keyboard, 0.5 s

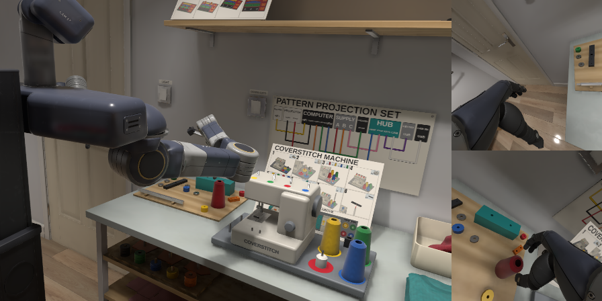R 6 433 1283, 0 100 0, 58 0 82, 55, tips 15 12 124, 23 81 125, 6 82 125, -10 40 66, -21 40 60. L -490 328 1256, 0 100 0, 18 0 -98, 96, tips 15 12 123, 21 -106 124, 4 -106 125, -13 -107 122, -28 -104 102. Base. Camera 579, 2 25 97, 100 -6 0

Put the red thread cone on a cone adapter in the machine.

R> a1 f28 s1 x10 thumb 0 8 0 index 0 -8 0 middle 0 -8 0
